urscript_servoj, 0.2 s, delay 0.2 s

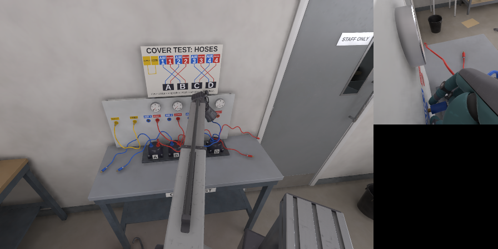R joints 70 95 293 -25 -75 127, 273 -853 1075, 36 -54 -76, -91 -4 -40, 0, tips 8 39 119, 23 67 122, 7 32 70, -7 29 64, -18 28 64. Torso joints 699. Base. Head -64 35. Camera -9 89 1696, 35 -74 -58, -90 -43 0
servoj([1.2297, 1.6569, 0.293, -0.4309, -1.3003, 2.2185])
rq_move(255)
set_thumb([0.008, 0.039, 0.119])
set_index([0.023, 0.067, 0.122])
set_middle([0.007, 0.032, 0.070])
set_ring([-0.007, 0.029, 0.064])
set_little([-0.018, 0.028, 0.064])
set_torso([0.699])
set_base([0.000, 0.000, 0.0000])
set_head([-1.1230, 0.6149])

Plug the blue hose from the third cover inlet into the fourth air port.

servoj([1.2351, 1.6687, 0.290, -0.4279, -1.3090, 2.2088])
rq_move(254)
set_thumb([0.008, 0.039, 0.120])
set_index([0.022, 0.067, 0.123])
set_middle([0.007, 0.032, 0.071])
set_ring([-0.007, 0.029, 0.063])
set_little([-0.016, 0.029, 0.064])
